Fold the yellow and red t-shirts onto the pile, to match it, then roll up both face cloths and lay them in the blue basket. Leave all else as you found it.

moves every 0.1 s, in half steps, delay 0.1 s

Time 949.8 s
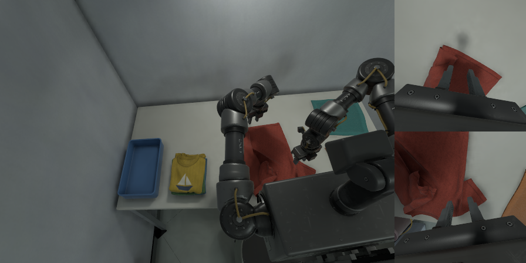C556 R588748360495600498593506536034e636654393 L543748422493600501593506536034e513654375

B500500463
L506498501 B500500446
R506500501 B500500437
R506500499 B500500438
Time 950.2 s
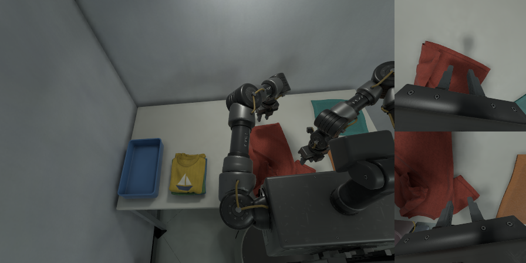C556 R597748358495600498597505526034e646654387 L560748425494600502597506526034e523654380

B500500446
B500500460
R496498501 B500500480
L496500501
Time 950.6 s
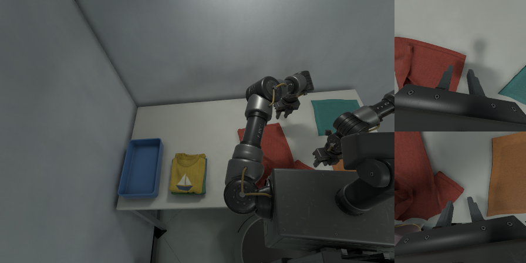C556 R610748353494600499599506512034e664654375 L582748425493600503599506512034e540654386

R496500501 L494502501
R496500501
hold
hold
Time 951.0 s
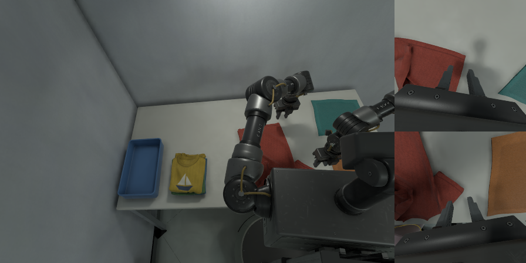C556 R609748354495600499599505512034e664654374 L581748425494600503599506512034e541654387

hold
hold
hold
R498518498 L498518500
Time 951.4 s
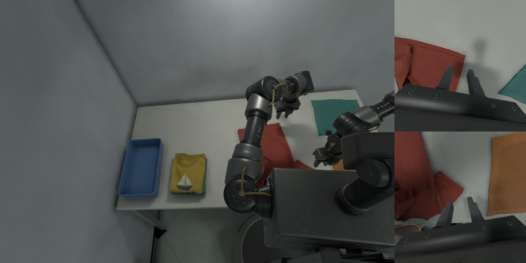C556 R609748354495600499599506512034e664654374 L581748425494600503599506512034e541654387

R498536498 L498534500
R496548499 L498548500
R496546501 L499546504
R496544499 L498546502
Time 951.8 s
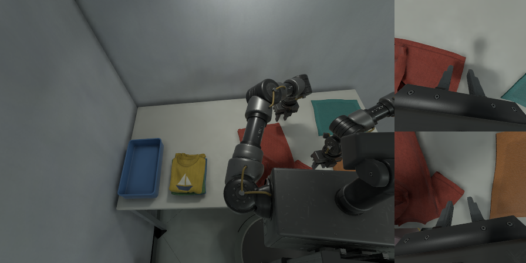C556 R608755354495600499599506512034e663659375 L581755425493600503599506512034e541658387

R498544498502500500500 L498544500e499546506
R496546499 L498546500502500498500e495542503
R496544499 L498544500e496536503
R498528498 L498526502
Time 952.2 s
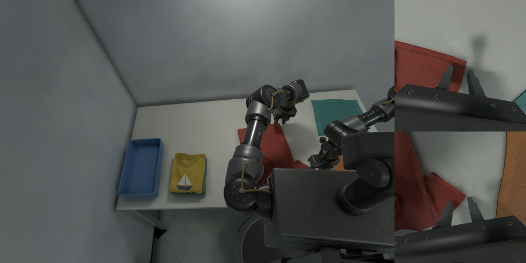C556 R608764353495600499599505512034e662668376 L581764426494600503599505512034e542666388

L500512500
hold
hold
hold
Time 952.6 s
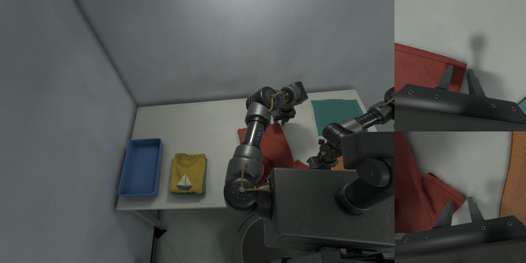C556 R608766353495600499599505512034e661672376 L580766426494600503599505512034e542669388

hold
hold
R500504500500498500500 L500502500
R498508500 L500506500500498500500
R498510500 L500510500
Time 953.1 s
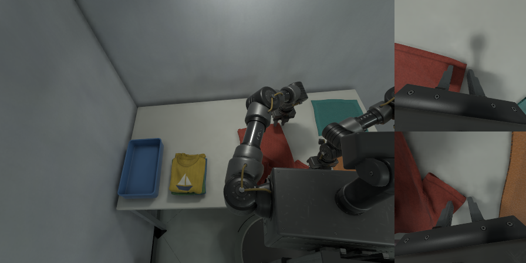C556 R608766353495600499599505512034e661672376 L580766426495600503599505512034e542669388

R500510500 L500512500
R500510500 L500510500
R500510500 L502510498
R500510500 L502510498
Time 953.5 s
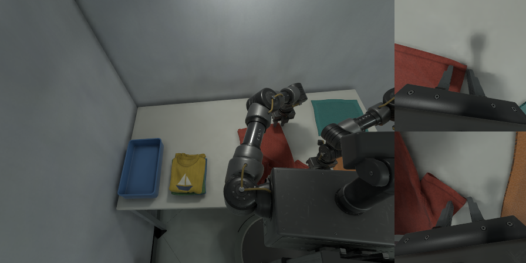C556 R607768353495600499599505513034e661674376 L580768426494600503599505513034e542671387

R500510500 L500510500
R500500500 L500500500
hold
hold
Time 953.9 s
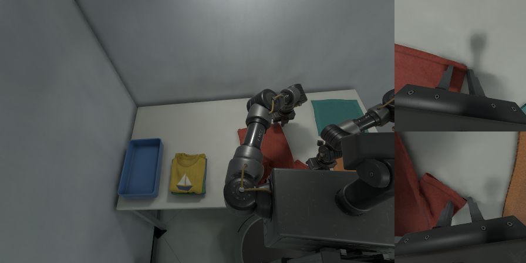C556 R607769353495600500599505513034e661675376 L581769426495600503599505513034e543672387

hold
hold
hold
hold
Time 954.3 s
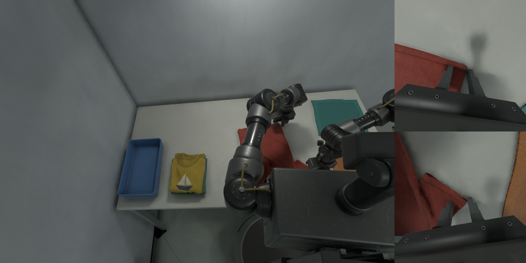C556 R607769353495600499599505513034e662675376 L581769426494600503599505513034e543672387

L500502500
R500502500
R500504500 L500504500
R500504500
L500506500
R500504500500500500495 L500506500498500500495
hold
R502504500500500500494 L500506500500500500491
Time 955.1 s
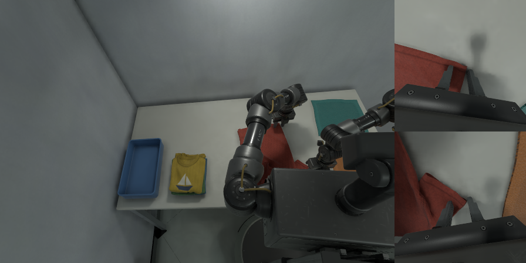C556 R608769353495600500599505513031e662675376 L581769426495600503599505513034e543672387

R504506501 L502506500
R504506501500500500495 L502506502500500500495
R504504501 L504506501
R506504501500500498495 L504506501500500500495
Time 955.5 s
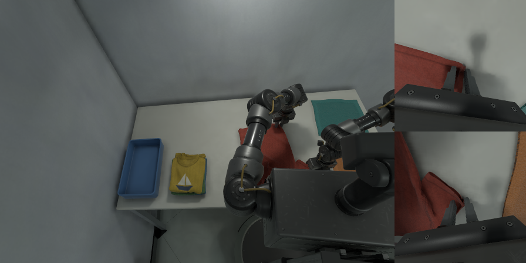C556 R607769353494600500599506513020e662675375 L581769426494600503599505513020e543672387

R507506503 L504506501
R504506501500500498495 L504506501500500500495
R506506501 L504506501
R506506501500500500497 L506506501500500500497
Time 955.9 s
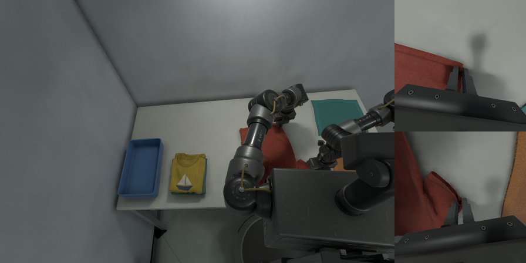C556 R608769353495600500599505513011e663675375 L581769426494600503599506513011e545672387

R507504503
R507506503500500498495 L504506501500500498495
L504508501
R504504501 L504508501
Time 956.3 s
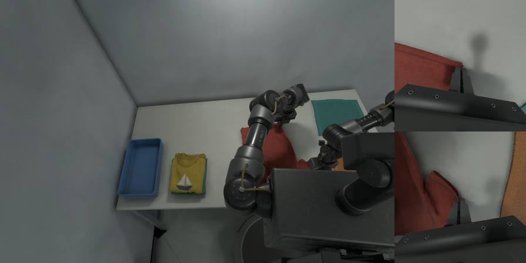C556 R609769354494600500599506513003e663675375 L582769426494600503599506513002e545672386

R504504501 L504506499
R504506501
hold
hold
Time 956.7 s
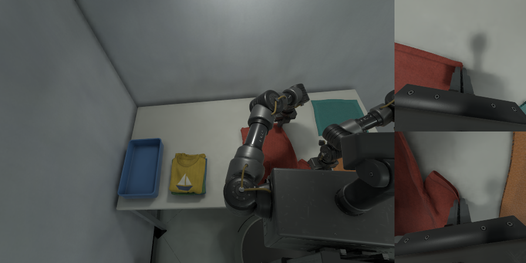C556 R609769354495600500599505513003e663675375 L582769426494600503599505513002e545672386

hold
R502492502500500498500 L500502500499500496500
R500478502499500496500 L500498500500500492500
R492466502501500494500 L498492500499500488500
R485460499500500492500 L494486499499500486500
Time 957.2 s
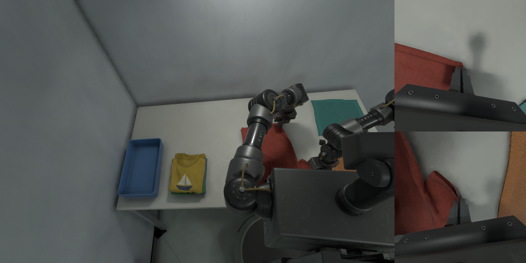C556 R609768354496600500599504513003e663673375 L583769426496600503599503512002e543672387

R479456496500500492500 L491482498499500486500
R472454496501500494500 L489482498501500487500
R464454495501500494500e436432505 L487482499501500487500
R456454495501500494500e425422502 L485482499501500487500
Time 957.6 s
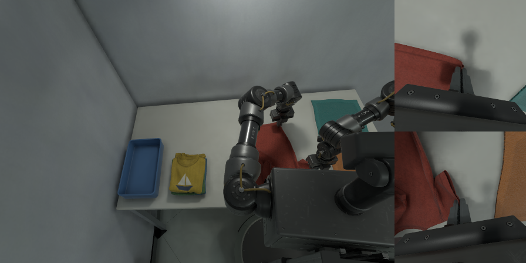C556 R606759353501600500599499513003e654665377 L581766426505600503599495512002e533669390

R446456495501500494500e422432498 L481480496499500488500
R438458495501500494500 L477480497499500488500
R431462494501500494500 L475482497499500488500
R427468493499500494500 L472488496501500487500
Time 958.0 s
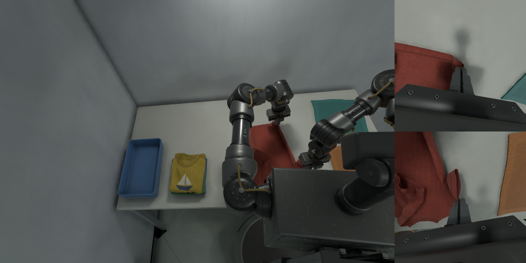C556 R596750352505600501599495513003e639652377 L577762425513599504598486512002e522666392

R421474492499502494500 L471488496501500487500
R421480492501502494500 L469490496499500488500
R447488493 L479494498
R479496496 L491498498499500496500
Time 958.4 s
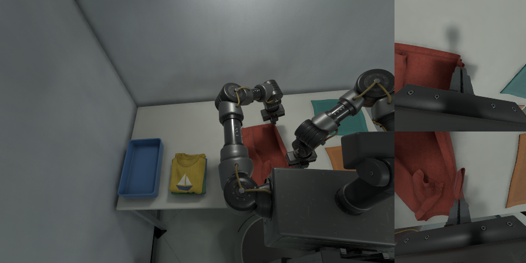C556 R581745351509600500599491512003e622647374 L572760425521598504597478512002e509665393

R500500500
hold
hold
hold
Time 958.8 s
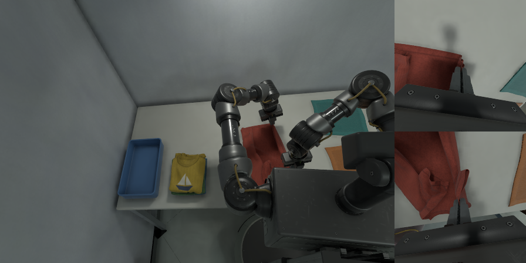C556 R578744351509600501599491512003e619647373 L571760425523597504597477512002e507665393

L500500500
R502500500 L504500501502502500500 B500500501
L506500501 B500500503
R504500501 L506500499 B500500506
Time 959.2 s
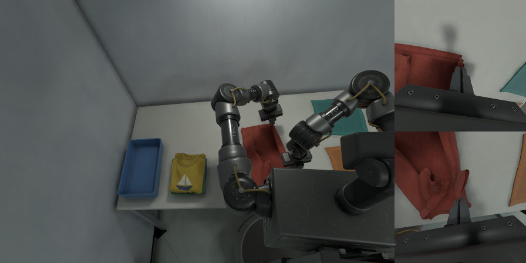C556 R578744350510600501599490512003e619647373 L571760425523597504597477512002e507665392

R504500499 L506500499 B500500509
R504500499500502500500 L510500500500502500500 B500500511
R508500498500504500500 L516500501 B500500513
R512500499500504500500 L522500499500504500500 B500500515
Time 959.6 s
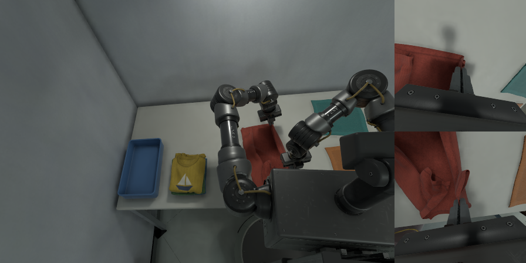C556 R577744351509600501599491514003e618647374 L569760425523597505596477513002e506665391

R514500499500504500500 L527500501500506500500 B500500518
R514500499500506498500 L529500500500506498500 B500500519
R516500499500508498500 L533500501500506498500 B500500521
R520500500500508500500 L539500500500506500500 B500500522
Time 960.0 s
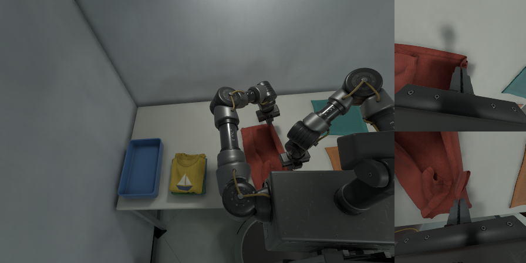C556 R576744351509600501598491515003e615647377 L567760424522597505596477514002e505666388

R524500499500508500500 L546498503500508500500 B500500523
R526500499500508500500 L547500502500510500500 B500500524
R526500499500508500500 L547500502500510500500 B500500524
R524500499500510500500 L547500502500508500500 B500500524
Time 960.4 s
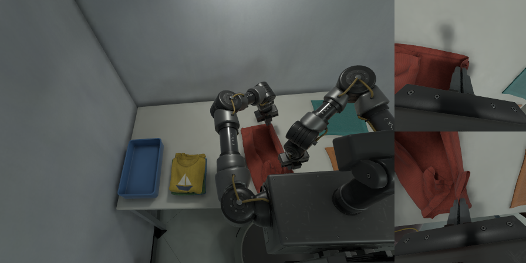C556 R575744351509600501598491516003e612647381 L565760424523597505596477516002e506666384

R524500499500510498500 L551498501500508500500 B500500525
R526500499500510498500e517494505 L551500501502510500500 B500500525
R526498499500510500500e519494504 L551500501502510500500 B500500525
R527498501500510500500e521492504 L549500502500510500500 B500500523
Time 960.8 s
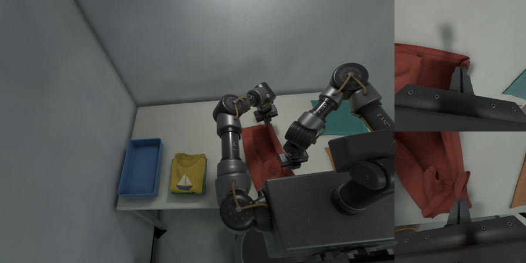C556 R574744351510600501598490517003e608647385 L564760424523597505596477516002e508667379

R526500499500510500500e519496504 L553500501500510500500 B500500523
R526500499500510500500e520500506 L551500501500510500500 B500500521
R526500499500508500500 L549500502500508500500 B500500520
R524500499500508498500 L546500503500508500500 B500500517
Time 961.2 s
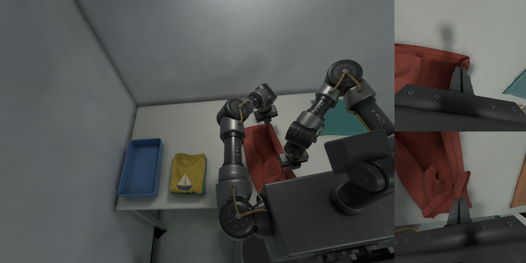C556 R574744351509600501598491516003e605646388 L564760424522597505596477516002e512668375

R522500499500508498500 L543500501500508500500 B500500516
R520500500500508500500 L539498502502508500500 B500500514
R518500500502506500500 L535498503502506500500 B500500512
R516500499502506500500 L531500502500506500500 B500500509
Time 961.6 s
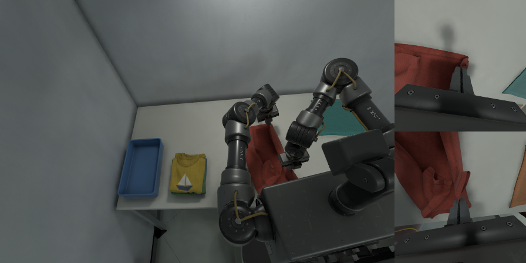C556 R575744351510600501598490516003e603647391 L566760424522597505596477515002e517670371

R514500499500506500500 L527500501 B500500507
R510500500 L523500501500504500500 B500500504
R510500500500502500500 L518500500
R508500498500502498500 L515500501500504500500
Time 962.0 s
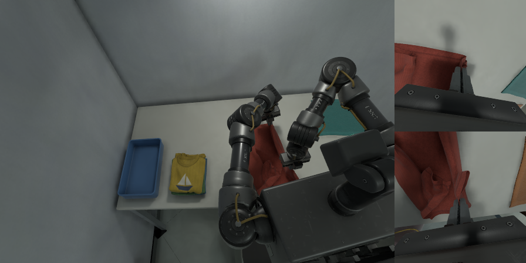C556 R576744351509600501599491514003e603647392 L568760425522597505596477514002e522671369

L508500500
R502500500500502500500 L508500500
L504500499
hold
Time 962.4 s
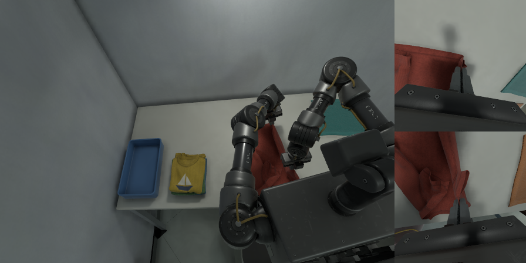C556 R577744350510600501599490513003e603647392 L570760425522597504597477512002e525671368

hold
hold
hold
R466496495502500498500 L487496499501500494500
R433494492501500496500 L477490497502502489500
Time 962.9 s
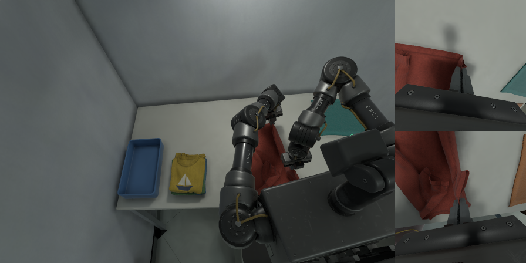C556 R577744351509600501599490512003e603647392 L571760425522597504597477512002e526671368

R412498490502500491500 L467490497501502487500
R414506489 L468496494501500485500
R429516491501500494500 L472504496501500485500
R438524495501500496500 L479508496501500487500
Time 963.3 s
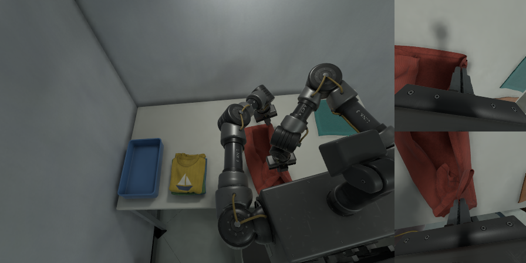C556 R561745349514599502598486512003e590647387 L564759424531595505594469512002e513670370

R446530495501500494500 L481510498499500488500
R450534494501500496500 L481510498499500488500
R458536495501500494500 L483510497501500487500
R467538497501500496500 L487512497501500487500
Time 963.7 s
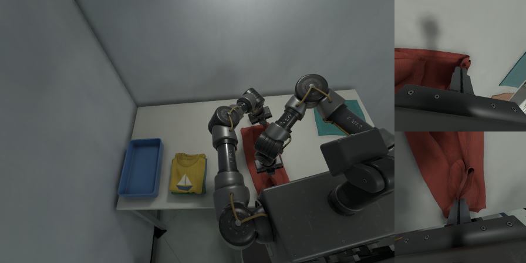C556 R551751348518598502598482512003e579652381 L561760423538592506591461511002e502672370

R477538499501500496500 L491514498501500487500
R485536499501500496500 L494512499499502488500
R492524500 L498508500
hold
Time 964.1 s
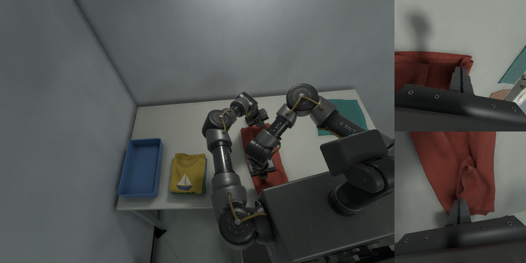C556 R546758347522598503597478512003e573658377 L559763423546589506588454511002e496676369

hold
hold
hold
hold
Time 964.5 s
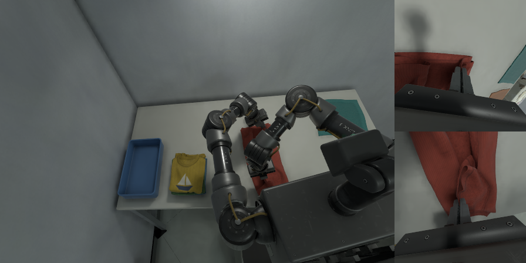C556 R546759347521598503597478512003e572659377 L559763423546589506588454511002e495677369

hold
hold
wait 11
R500508500500500498500 L500502500502500498500
R502516500 L500506500501500496500
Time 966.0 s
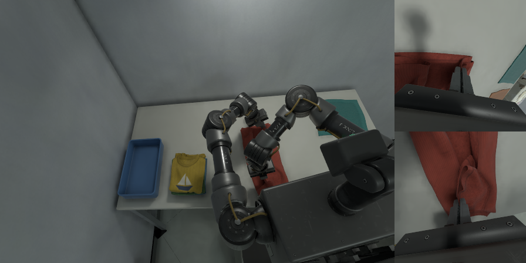C556 R546759347522598503597478512003e572659377 L559763423546589506588454511002e495677369

R502518500 L498508500501498494500
R500512500500502500510 L496506501501498494510
R496506499500502502507 L494502499501500496508
R493502497501500504517 L491500498502500498518
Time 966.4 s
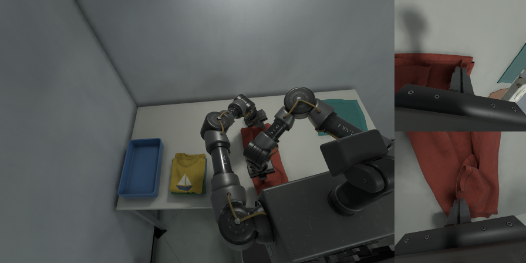C556 R546761347522597502597478512003e572661377 L559764423549587506586451511002e493679369

R489500498499500506500 L487498497
R487498499500500508515 L481496498500500500511
R485490499498500511500 L473490498499500504500
R485478499499500513504 L467482497498500509504
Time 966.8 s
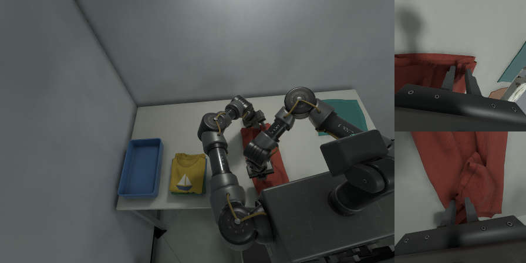C556 R544762347519598502598481511024e572662377 L556764423550586507586450510024e490679368

R486468501499500513500 L464470495498500511500
R490464502499502513500 L462466494498498511500
R500464502500512510500 L460464492496488509500
R513464505502524510504 L459468490491478508504
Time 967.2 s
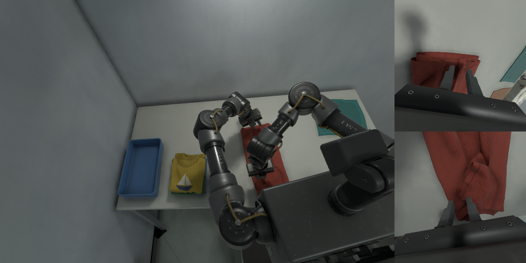C556 R542756347510599501599490511028e576658380 L549759422544589506589455511028e486673368

R528466506504530509500 L460466486491472508500
R539466508504532511500 L461468480491470508500
R546468507504532509500 L460468476489470508500
R551472508502530510504 L464472473489470508504
